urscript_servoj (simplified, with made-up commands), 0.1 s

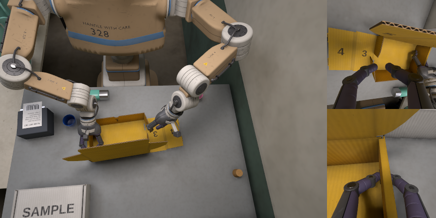R joints 92 10 -116 93 -59 -45 -98, 532 -133 22, 68 -3 -73, -3 -100 1, 2, tips 0 -8 144, 0 11 146. L joints 113 27 -107 89 -60 21 -93, 479 140 162, 12 -35 -93, 31 -87 37, 15, tips 0 16 146, 0 -16 147. Torso joints 436. Base. Camera 690 76 960, -34 12 -93, 8 99 10
right: servoj([1.6051, 0.1755, -2.0230, 1.6193, -1.0321, -0.7770, -1.7096])
right: rq_move(250)
right: set_thumb([0.000, -0.008, 0.144])
right: set_index([0.000, 0.011, 0.146])
left: servoj([1.9727, 0.4769, -1.8638, 1.5552, -1.0494, 0.3612, -1.6167])
left: rq_move(224)
left: set_thumb([0.000, 0.016, 0.146])
left: set_index([0.000, -0.016, 0.147])
set_torso([0.436])
set_base([0.000, 0.000, 0.0000])

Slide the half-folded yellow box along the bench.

right: servoj([1.5749, 0.1285, -1.9776, 1.6489, -1.2442, -0.8166, -1.4653])
right: rq_move(255)
right: set_thumb([0.000, 0.020, 0.127])
right: set_index([0.000, -0.032, 0.114])
left: rq_move(175)
left: set_thumb([0.000, 0.029, 0.146])
left: set_index([0.000, -0.028, 0.147])
